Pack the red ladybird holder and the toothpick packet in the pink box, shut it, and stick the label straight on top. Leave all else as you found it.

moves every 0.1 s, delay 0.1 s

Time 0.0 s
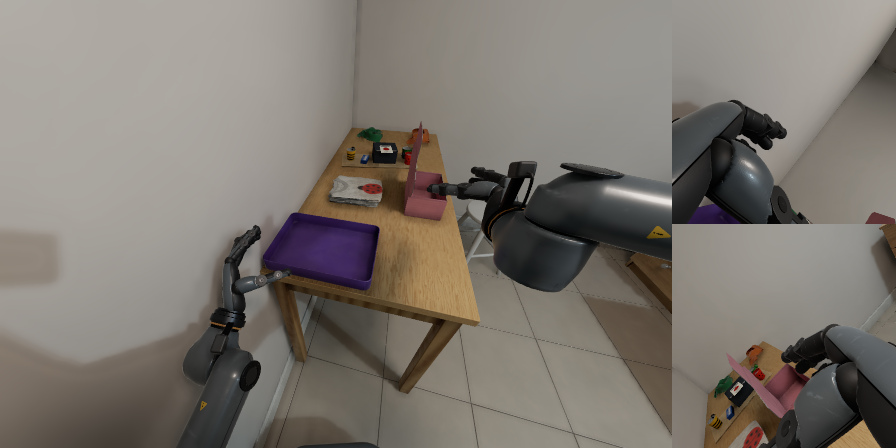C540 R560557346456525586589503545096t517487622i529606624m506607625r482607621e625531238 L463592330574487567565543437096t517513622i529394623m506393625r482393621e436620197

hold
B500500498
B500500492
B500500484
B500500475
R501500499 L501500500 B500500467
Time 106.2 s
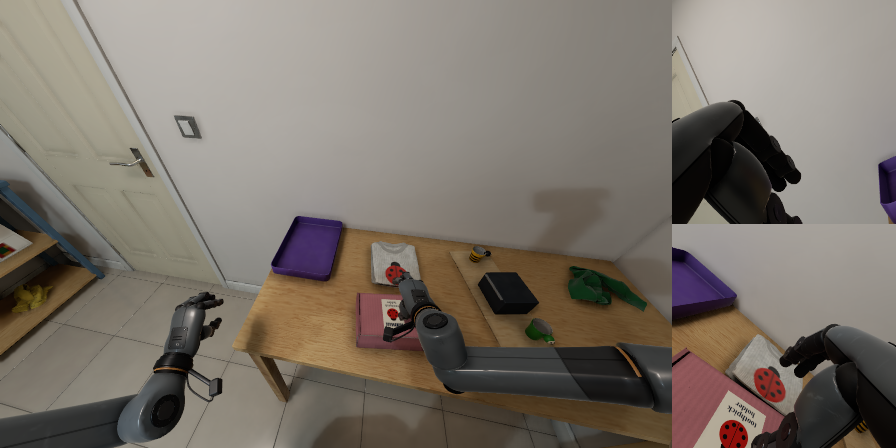C540 R548641331501593536504464593076t519508624i528600625m506600625r486543556e623568261 L424631321502557582511582443035t511501623i524452624m506449624r487451621e373562236

R539488490531497505500
R534491491527497504500
R528493493522497503500
R521494495517498502500
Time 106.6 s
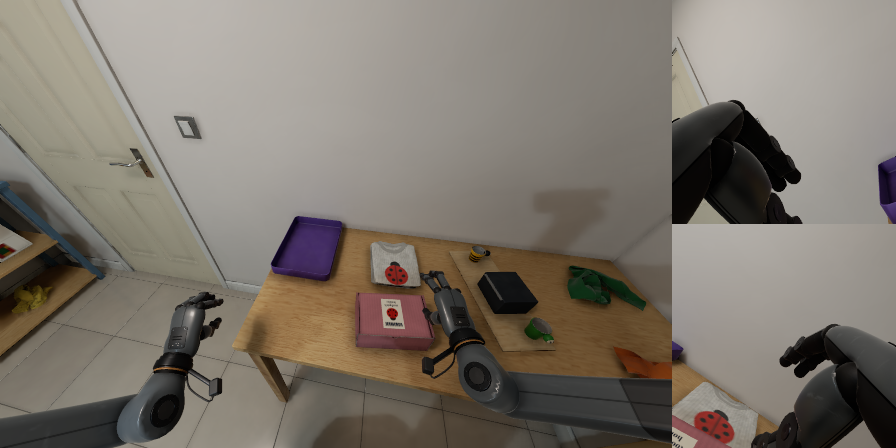C540 R563633329494569572505428569076t519508624i528600625m506601625r486543556e627561250 L424631321502557582511582443035t511501623i524452624m506449624r487451621e373562236

R512497497510499502500
hold
R501500501500500500500
hold
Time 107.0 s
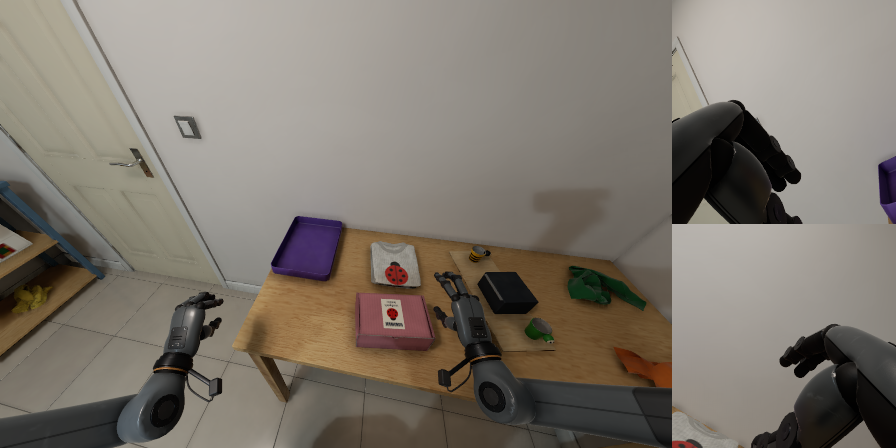C540 R569631328490556582506418557076t519508624i528600625m506601625r486543556e627561249 L424631321502557582511582443035t511501623i524452624m506449624r487451621e373562236

hold
hold
hold
hold
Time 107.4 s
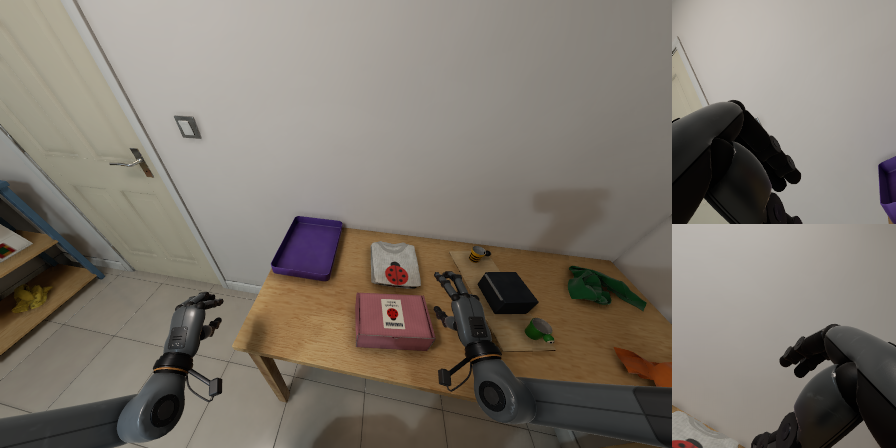C540 R569631328490556582506418557076t519508624i528600625m506601625r486543556e627561249 L424631321502557582511582443035t511501623i524452624m506449624r487451621e373562236

hold
hold
hold
hold
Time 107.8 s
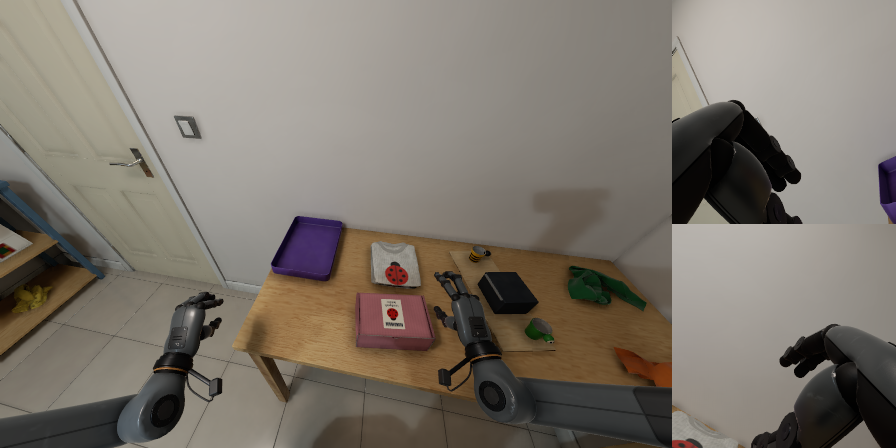C540 R569631328490556582506418557076t519508624i528600625m506601625r486543556e627561249 L424631321502557582511582443035t511501623i524452624m506449624r487451621e373562236

done
